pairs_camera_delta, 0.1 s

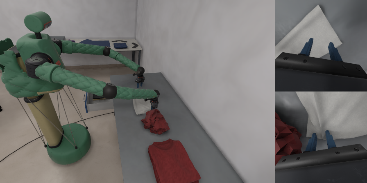R 157 194 1455, -6 81 59, -21 -58 78, 28. L 24 -63 1659, -5 81 59, 69 -40 60, 49. Base. Camera 1814, 5 -81 -58

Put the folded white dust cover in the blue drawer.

R: position x=+1 y=-8 z=-7 rotation rx=-0.1 ry=+0.0 rz=-0.1 | L: position x=-15 y=+9 z=-14 rotation rx=+0.2 ry=-5.8 rz=-3.8
